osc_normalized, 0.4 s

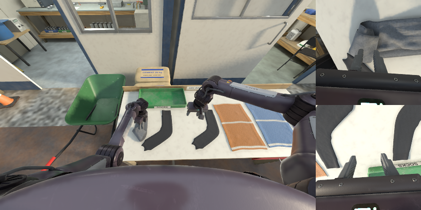R 493 -238 1018, 9 0 -100, 4 100 0, 55. L 459 130 891, -34 14 -93, 85 -37 -36, 22. Base. Head 0 54. Camera 130 -2 1637, 58 0 -81, 0 -100 0

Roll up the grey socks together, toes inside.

[0.000, 0.000, 0.000, 0.000, 0.000, 0.000, 0.00, -0.084, 0.032, 0.090, -0.164, -0.337, -0.080, 0.59, 0.000, 0.000, 0.000, 0.000, 0.000]
